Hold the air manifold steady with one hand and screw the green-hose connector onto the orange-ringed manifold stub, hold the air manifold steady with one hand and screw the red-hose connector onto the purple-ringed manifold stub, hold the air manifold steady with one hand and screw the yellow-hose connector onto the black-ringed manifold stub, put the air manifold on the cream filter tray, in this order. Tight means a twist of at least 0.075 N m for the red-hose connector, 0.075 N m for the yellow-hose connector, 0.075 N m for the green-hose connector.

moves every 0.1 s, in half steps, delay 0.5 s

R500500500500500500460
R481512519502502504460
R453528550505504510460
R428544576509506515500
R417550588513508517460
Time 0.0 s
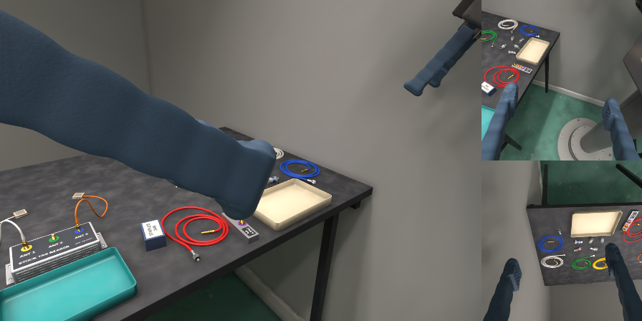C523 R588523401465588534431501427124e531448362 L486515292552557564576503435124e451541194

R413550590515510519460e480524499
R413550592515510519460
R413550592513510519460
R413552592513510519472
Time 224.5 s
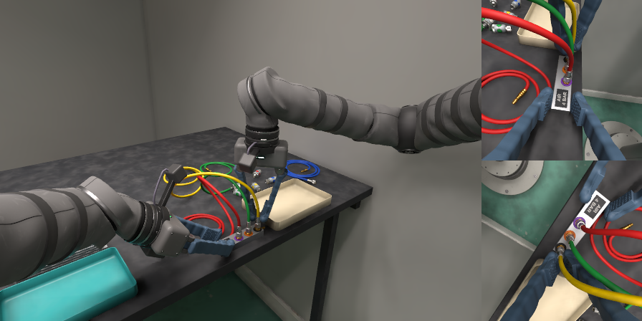C523 R508590383500600500406500534006e588543400 L490595369564559549560500420027e455522262

R500498492500636502500e499474512
R500498492500628502500e499476510
R498500496500590502500
hold
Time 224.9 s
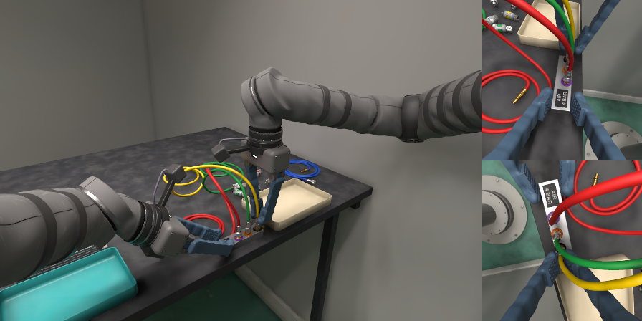C523 R510590382500600500461500592006e589538402 L490595369564558549561500421027e455522262

R500498502500514500500
hold
hold
R500498504500500500510
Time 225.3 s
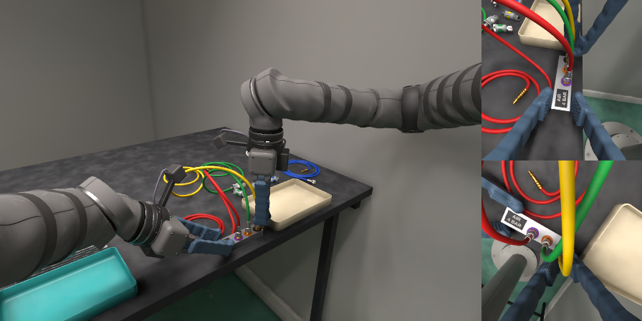C523 R510590380500600500534500594006e589534404 L490595370564558550561500421027e455522262

R500498504500492500508
R502498506500454500500
R502498508500408500500
R499498510500376500500e505522490
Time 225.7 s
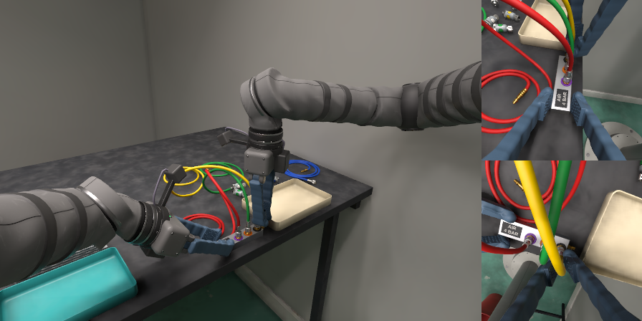C523 R510590380500600500540500592006e589534404 L490595370564558550561500421027e455522262

R497500510500366500500e501528488
R498502508500364500500e497532486
R496502508500364498500e497530486
R494502506500364498500e493530486
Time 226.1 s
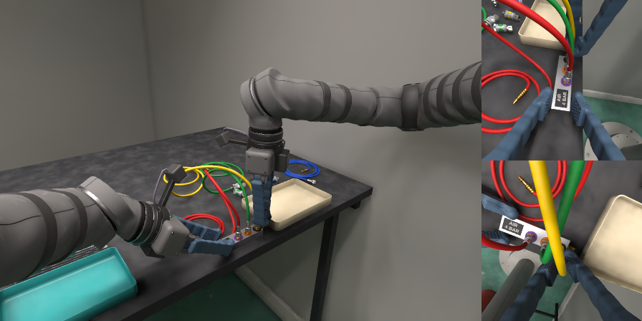C523 R510590381500600500518500598014e589535404 L490595369564559549561500421027e455522262

R492500506502364500500e491530485
R492500504502364500500e491532483
R492500502500372500500e489532481
R494500502500410498500
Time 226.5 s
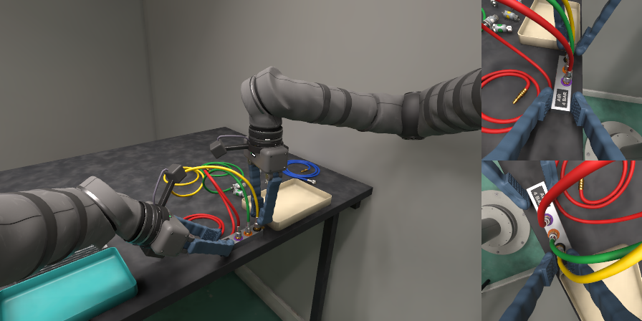C523 R510590382500600500441500581014e589540402 L490595369564559549561500420027e455522262

hold
R500500500502486500500
hold
hold
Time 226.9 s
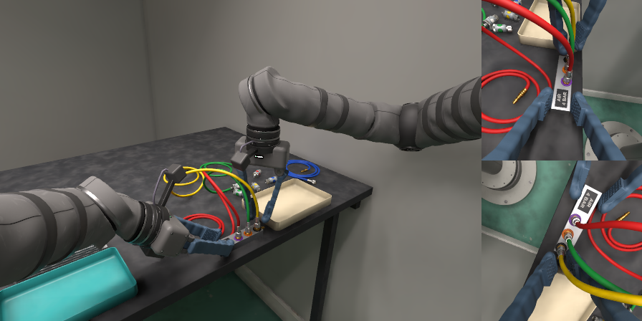C523 R508590383500600500401500512014e588545399 L490595369564559549561500420027e455522262

R500500500500500500486
hold
R500500500500510500500
R502500500500548500500
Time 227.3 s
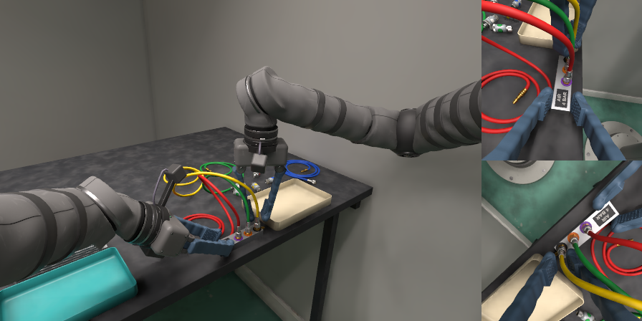C523 R508590383500600500400500492014e587546398 L490595369564559549561500420027e455522262

R506500500500590500500e509478513
R508500498500620500500e511472517
R508500496500632502500e511470517
R508498496500636502500e509468517
R506498494500636502500e507470514
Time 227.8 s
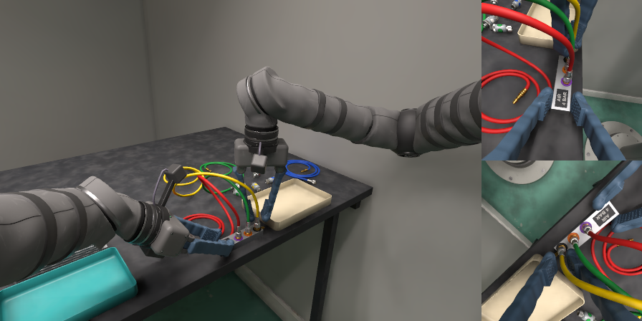C523 R508590383500600500400500500007e587546398 L490595369565558549560500420027e455522262

R504498494500636500500e503472514
R502498492500636500500e501472512
R500498492500636500500e499474512
R500498492500628502500e499476510
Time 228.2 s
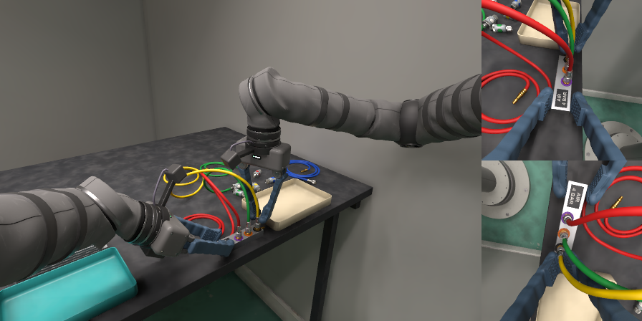C523 R509590382500600500427500569006e589541401 L490595369564559549561500420027e455522262

R500498496500590502500
R500498500500548502500
hold
hold
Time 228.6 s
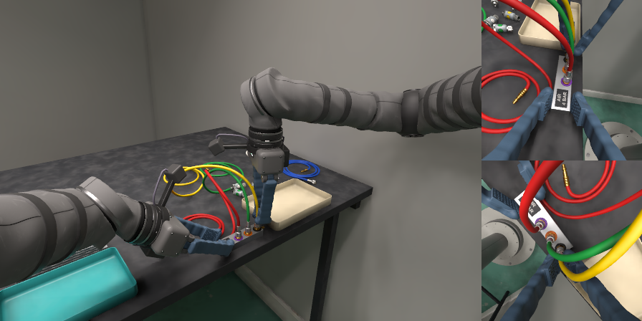C523 R510590381501600500501500600006e589536403 L490595369564558550561500421027e455522262

hold
R500498502500498500510
R500498504500490500508
R500498506500452500500
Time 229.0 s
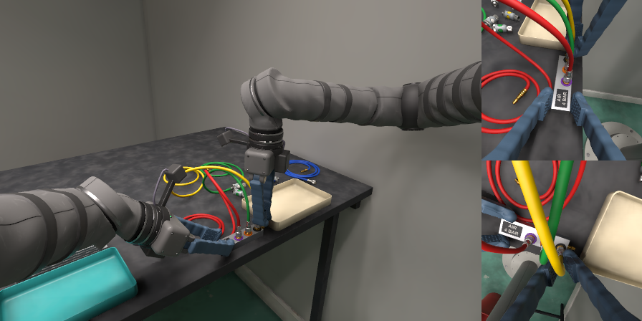C523 R510590380500600500540500592006e589534404 L490595370564558549561500421027e455522262

R502498508500408500500
R502500508500378498500e503524490
R500500508500366498500e499528488
R496502508500364500500e497530486
R496500508500364500500e497528488
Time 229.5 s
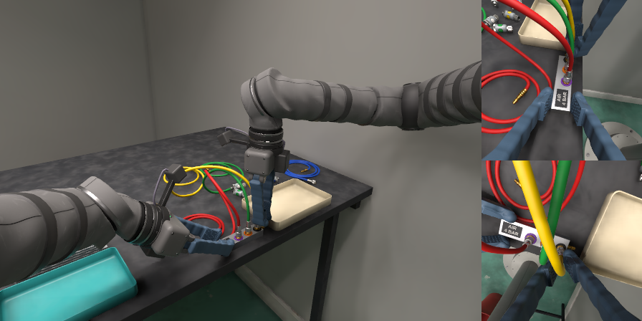C523 R510590380500600500533500594015e589534404 L490595369564559549561500421027e455522262

R494500508500364500500e495530486
R492500506502364500500e491532483
R492502504502364500500e489532483
R492502502502372500500e487532483
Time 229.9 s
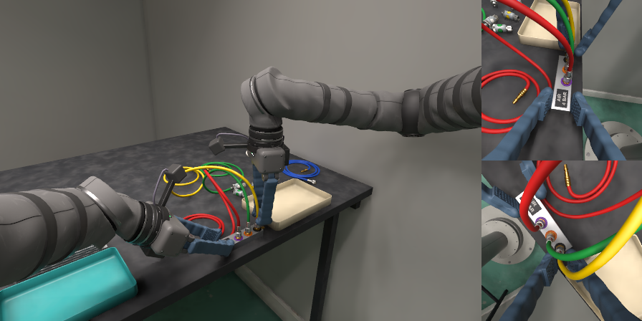C523 R510590382500600500458500591014e589538402 L490595369564559549561500420027e455522262

R494500502502410500500e491522487
hold
R500500500500486500500
hold
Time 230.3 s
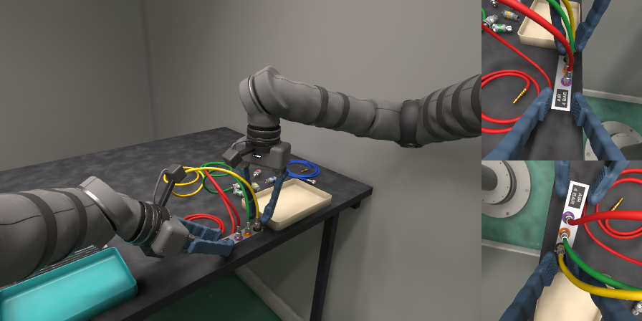C523 R508590383500600500405500531014e588543400 L490595369564559549561500420027e455522262

hold
R500500500500502500486
R500500500500510500500
R502500500500548500500
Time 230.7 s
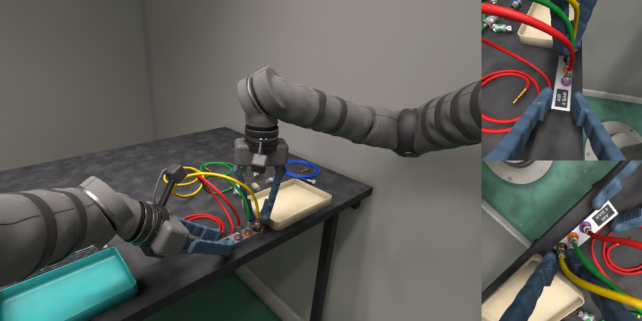C523 R508590383499600500400500492014e587546398 L490595369564559549561500420027e455522262

R506500500500590500500e507476512
R508500498500620500500e509470517
R508498498500632500500e509470517
R508498496500636500500e507468516
R506498494500636500500e505470514
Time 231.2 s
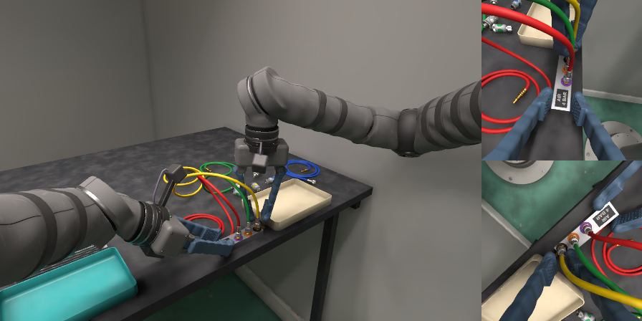C523 R508590383500600500400500495011e587546398 L490595369564559549561500420027e455522262

R504498492500636500500e503470514
R502498492500636500500e501472512
R500498492500636500500e499474510
R500498494500628502500e499478510
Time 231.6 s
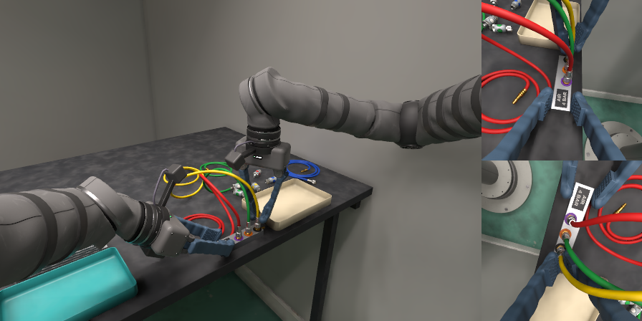C523 R509590382500600500421500561006e589541401 L490595369564558549561500420027e455522262

R500498496500590502500
R500500500500546502500
hold
R500498502500504500500
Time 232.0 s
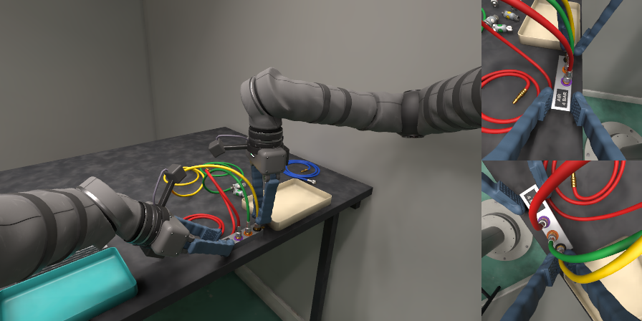C523 R510590381501600500491500600006e589536403 L490595369564558549561500421027e455522262

hold
hold
hold
R500498502500498500510
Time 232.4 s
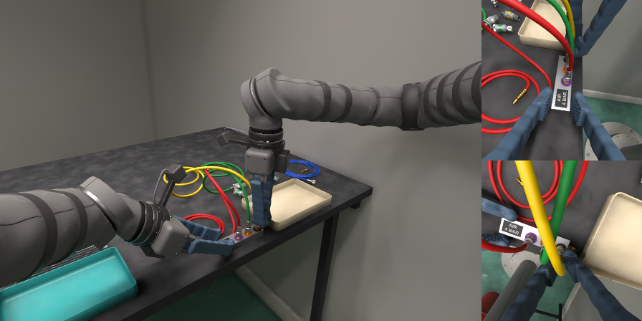C523 R510590380500600500539500592006e589534404 L490595370564559549561500421027e455522262

R500498504500490500508
R502498506500452500500
R502498508500408500500
R502500508500378500500e503522490
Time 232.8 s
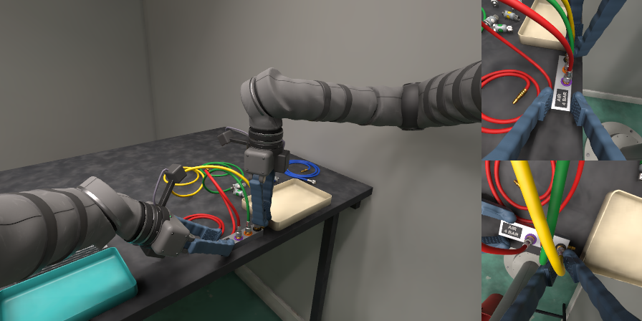C523 R510590380500600500541500591006e589534404 L490595370564558549561500421027e455522262

R498502508500366500500e499528488
R498502508502364498500e497530488
R496500508502364498500e495528488
R494500508502364500500e493530486
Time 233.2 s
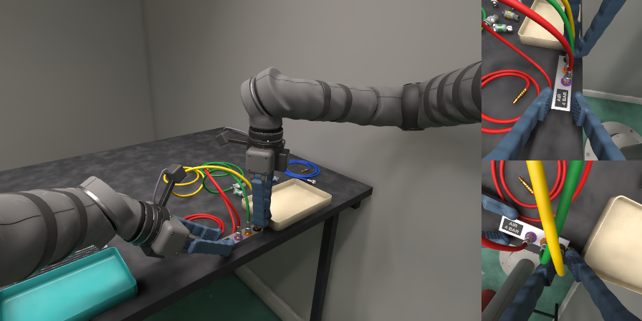C523 R510590381500600500518500598014e590534404 L490595369564559549561500420027e455522262

R492500506500364500500e491532483
R492502504500364498500e489532483
R492500502500372498500e487530483
R494502500500410500500
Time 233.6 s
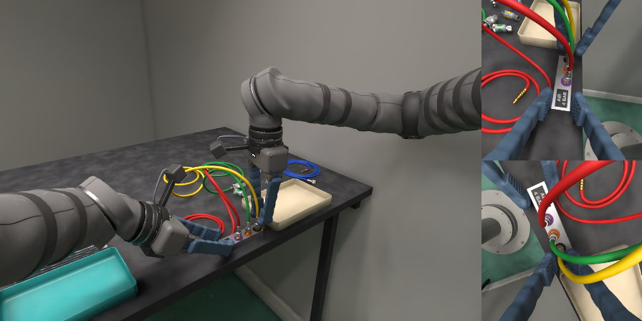C523 R509590382500600500441500581014e589539402 L490595369564559549561500420027e455522262

R496500500
R500500500502486500500
hold
R500500500
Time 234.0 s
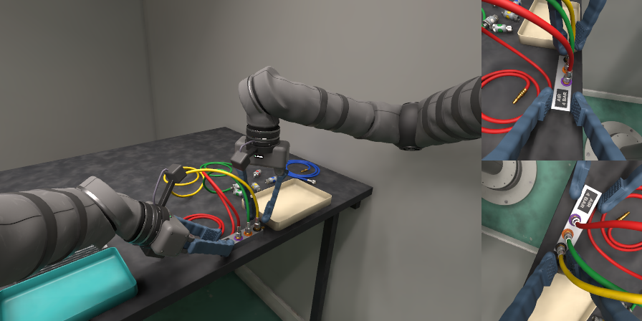C523 R508590383500600500401500512014e588545399 L490595369564559549561500420027e455522262

R500500500500500500486
hold
R500500500500504500500
R502500500500534500500
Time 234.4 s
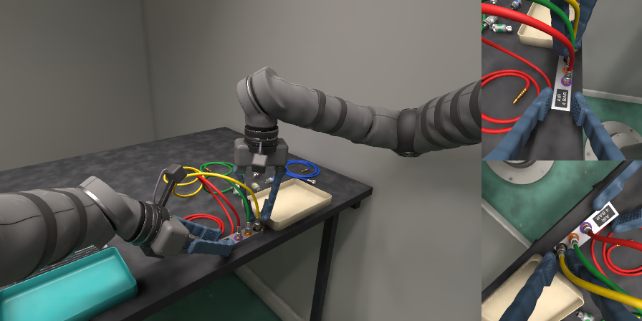C523 R508590383500600500400500492014e587546398 L490595369564559549561500420027e455522262

R504500500500578500500
R508500498500614502500e511472515
R508500498500632502500e511472515
R508500496500636500500e509472515
R506500494500636500500e505470514
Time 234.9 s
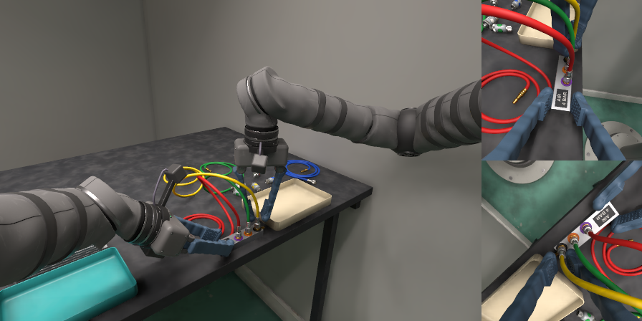C523 R508590383500600500400500497007e587546398 L490595369564559549560500420027e455522262

R506500494500636500500e505470514
R504500492500636502500e503474512
R502500492500636502500e501476510
R500498494500634502500e499476510
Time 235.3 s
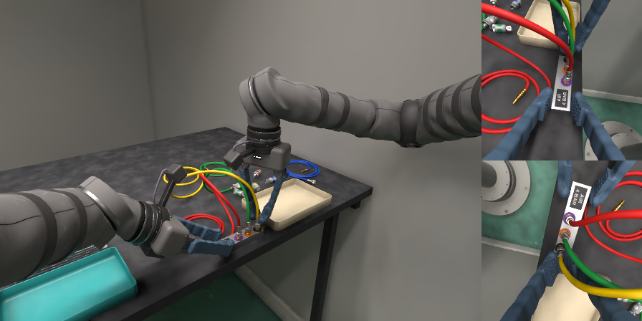C523 R509590382500600500423500564006e589541401 L490595369564559549561500420027e455522262

R498498496500602500500
R500498498500558500500
R500498500500522500500
hold
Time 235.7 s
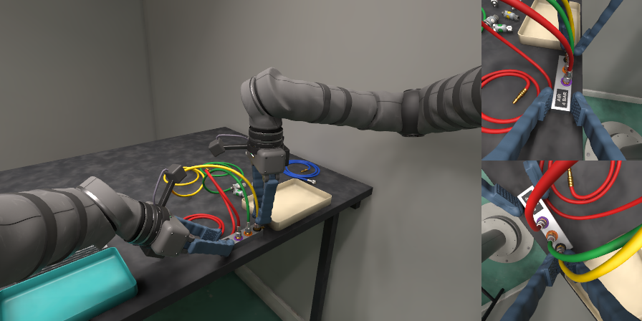C523 R510590381500600500495500600006e589536403 L490595369564559549561500421027e455522262

hold
hold
R500498504500498500510
R500498504500490500508
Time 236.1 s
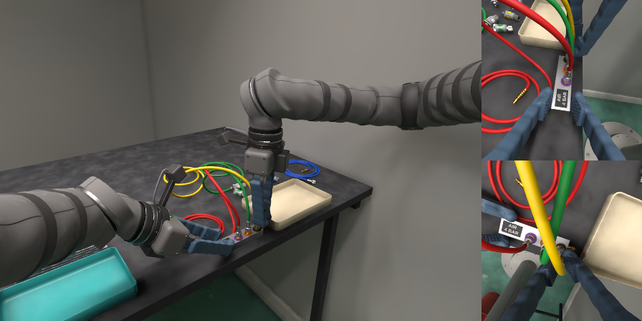C523 R510590380500600500540500592006e589534404 L490595369564558549561500421027e455522262

R502498506500452500500
R502498508500410500500
R502500508500378500500e505524490
R498502508500366500500e501530488
R498502508500364498500e499530486
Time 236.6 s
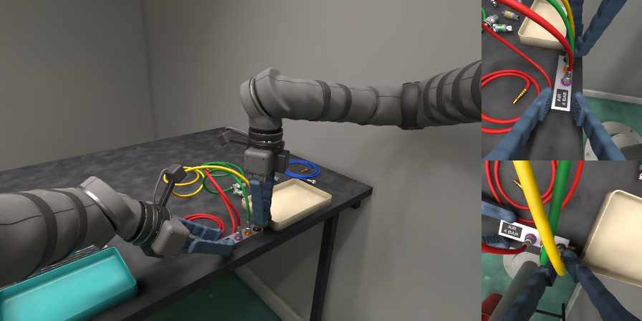C523 R510590380501600500540500592006e589533404 L490595370564559549561500421027e455522262

R496500508500364498500e495528488
R494500508500364498500e493528486
R492500506500364500500e491530485
R492502504500366500500e491532483
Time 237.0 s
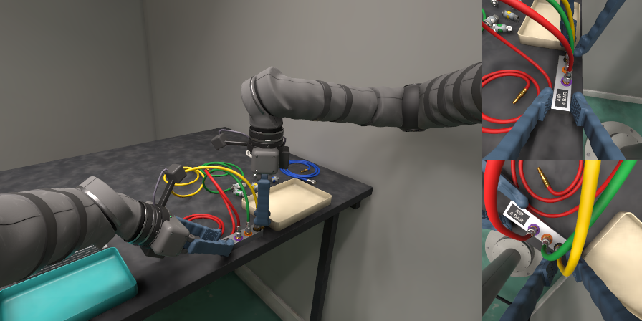C523 R510590381500600500488500599014e590537403 L490595369564559549561500420027e455522262

R492500502502372500500e489532483
R494502500502410500500
hold
R498500500500486500500
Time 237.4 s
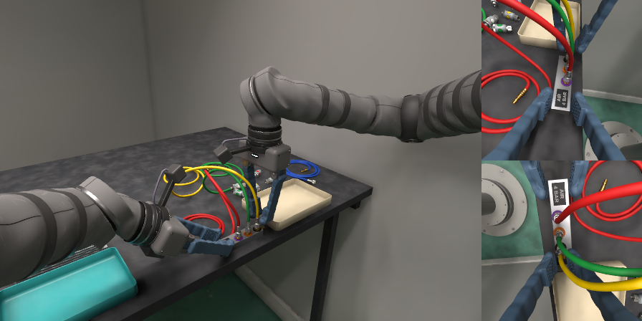C523 R509590382500600500419500559014e589542401 L490595369564559549561500420027e455522262

hold
hold
R500500500500502500486
R502500500500510500500
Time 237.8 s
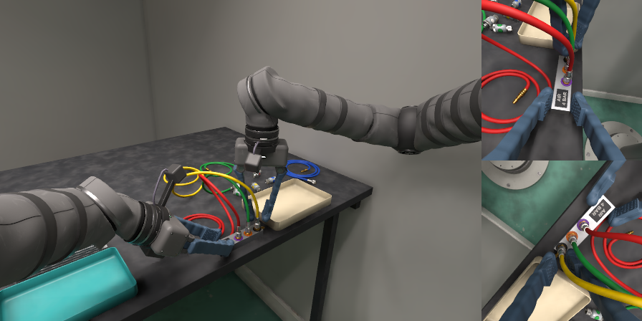C523 R508590383500600500400500495014e587546398 L490595369564559549561500420027e455522262

R504500500500546500500
R508500500500590500500e509478513
R508500498500622500500e511470517
R508500498500634500500e509468517
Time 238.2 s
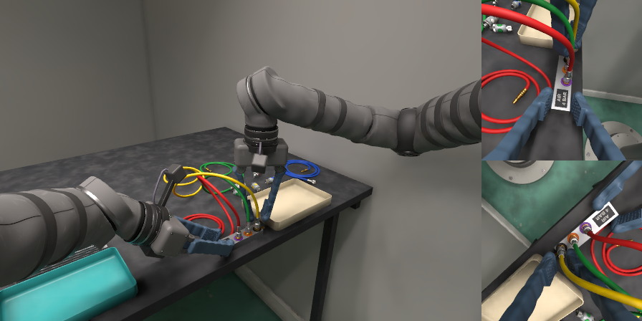C523 R508590383500600500400500492014e587546398 L490595369564559549561500420027e455522262

R508500496500636500500e507468516
R506500494500636500500e505470514
R506500494500636500500e503472512
R504498492500636500500e501474512
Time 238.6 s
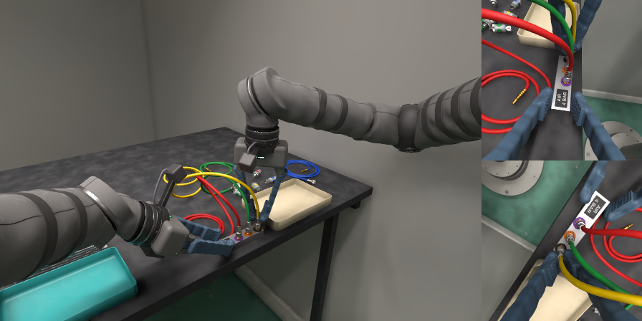C523 R508590383500600500406500534006e588543400 L490595369565559549560500420027e455522262

R502498492500636500500e499476510
R500498494500628500500
R498500496500590502500
hold
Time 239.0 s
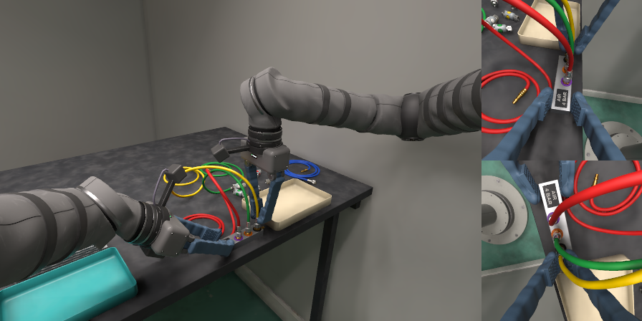C523 R510590381500600500461500592006e589538403 L490595369564559549561500421027e455522262

R500498502502514500500
hold
hold
R500500502500500500500
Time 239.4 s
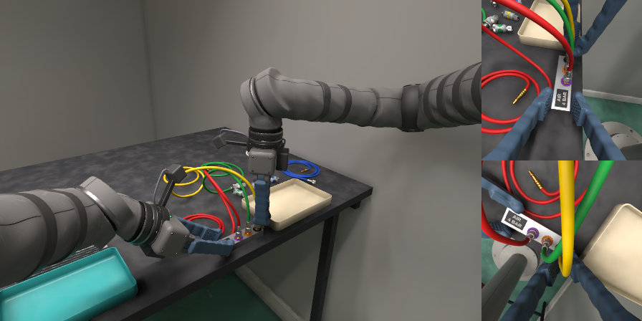C523 R510590380501600500534500594006e589534404 L490595369564558549561500421027e455522262

hold
hold
R502498502500498500510
R502498504500490500508
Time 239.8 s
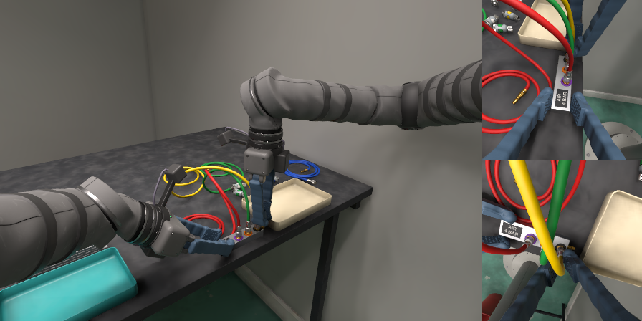C523 R510590380500600500540500592006e589533404 L490595369564558550561500421027e455522262

R502498506500452500500
R502498508500410500500
R499498510502378500500e502522492
R499500510500366500500e501528488
R498502508500364498500e497530486
R496502508500364498500e495528488
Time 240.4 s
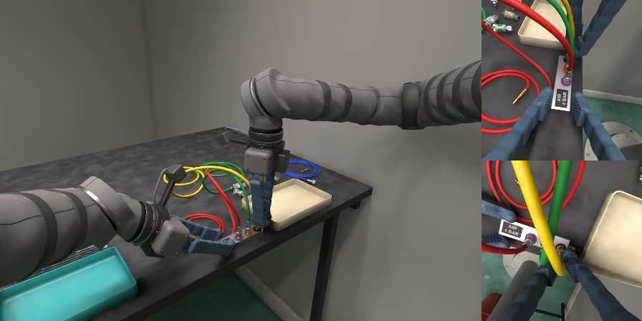C523 R510590380500600500533500594006e589534404 L490595370564559549561500421027e455522262

R494500506502364500500e493528486
R492500506502364500500e491530485
R492500504500364500500e489532483
R492502504500372498500e487532483
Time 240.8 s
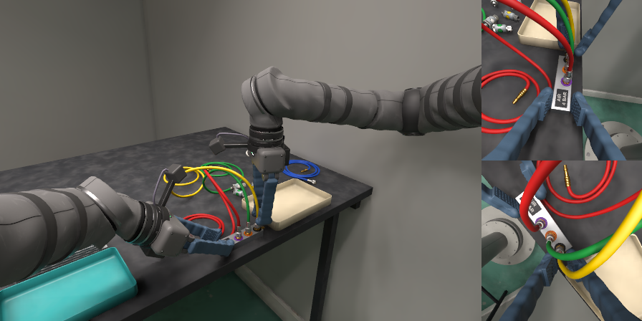C523 R510590382500600500459500591014e590538403 L490595369564559549561500420027e455522262

R494502502500410500500
R496500500502454500500
hold
hold
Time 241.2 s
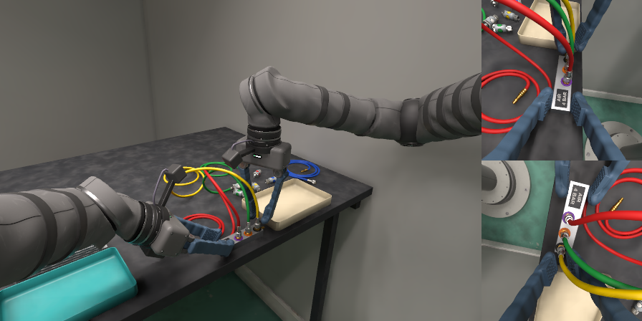C523 R508590383500600500405500532014e588543400 L490595369564559549561500420027e455522262

hold
R500500500500500500486
R500500500500508500500
R504500500500546500500
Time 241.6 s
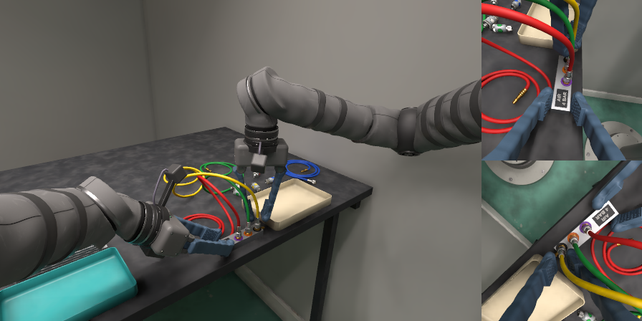C523 R508590383500600500400500492014e587546398 L490595369564559549561500420027e455522262

R506500500500590500500e509478513
R510500501500622500500e511470517
R510500499500634502500e511470517
R508500496500636500500e509468517
R506498494500636500500e507470514
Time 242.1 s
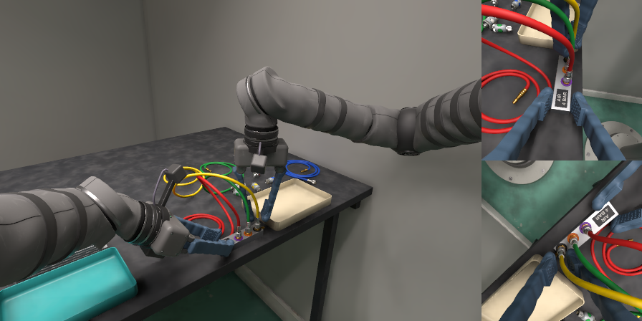C523 R508590383500600500400500500007e587545399 L490595369565558549560500420027e455522262

R504498494500636500500e503472512
R502498492500636500500e501474512
R500498492500638502500e501474510
R500500494500630502500e499476510
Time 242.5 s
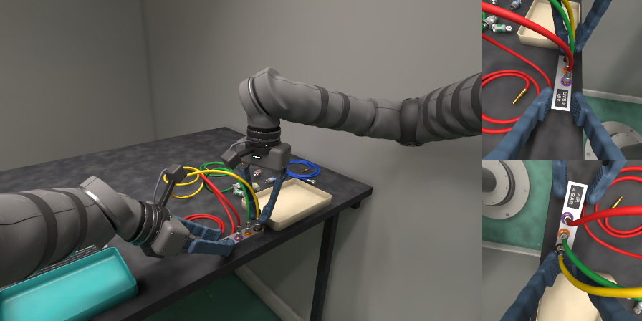C523 R509590382500600500427500569006e589540401 L490595369564559549561500420027e455522262

R498500496500592502500e500484506
hold
hold
hold
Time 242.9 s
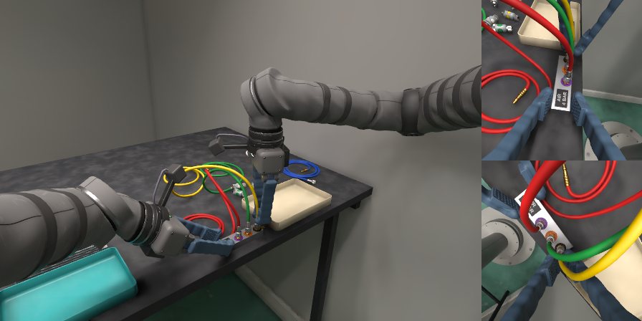C523 R510590381501600500500500600006e589535403 L490595369564558549561500421027e455522262

hold
R500498504500500500500
R500498504500500500513
hold
